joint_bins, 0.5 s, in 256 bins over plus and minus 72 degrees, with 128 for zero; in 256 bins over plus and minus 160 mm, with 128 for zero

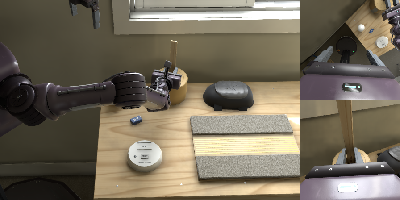R joints -66 132 20 91 33 -8 -72, 689 -258 143, 86 44 -28, 46 -89 0, 25. L joints 165 -8 -136 81 -32 81 -168, 441 -50 414, 0 0 -100, 0 -100 0, 110. Torso joints 673. Camera -255 -1007 1176, 52 48 -71, 68 -73 1

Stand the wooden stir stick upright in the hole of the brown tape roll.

128 128 128 128 128 128 128 102 128 128 128 128 128 128 128 255 128
